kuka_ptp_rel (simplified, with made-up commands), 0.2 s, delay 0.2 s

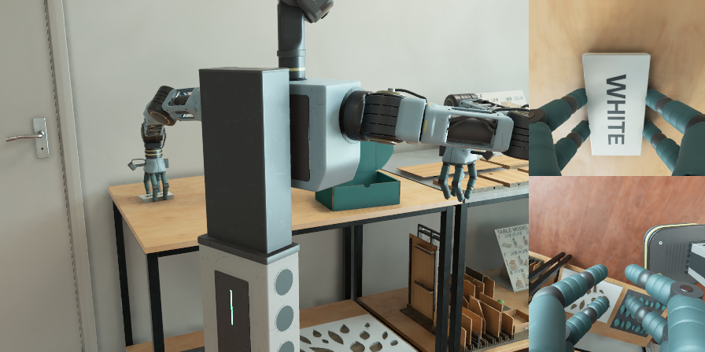R joints 74 63 -74 119 84 -94 -122, 414 -238 141, 0 0 -100, -100 7 0, 15, tips 19 -16 131, 19 16 131, -19 16 131, -19 -16 131. L joints 94 91 -136 40 -55 65 12, 211 763 17, 0 0 -100, 32 95 -1, 49, tips 18 32 130, 19 -33 131, -19 -33 131, -19 32 131. Torso joints 686. Base. Camera -980 -877 545, 71 67 -23, 68 -73 -3

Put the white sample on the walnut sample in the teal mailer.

R: PTP_REL {A1 -0.14, A2 -0.06, A3 -0.12, A4 -0.11, A5 -0.18, A6 0.17, A7 -0.04}
R: GRIP(15.9)
L: PTP_REL {A1 2.42, A2 5.43, A3 13.56, A4 8.25, A5 -13.08, A6 10.06, A7 -0.86}
L: GRIP(33.7)
SET_torso({t1 1.4})
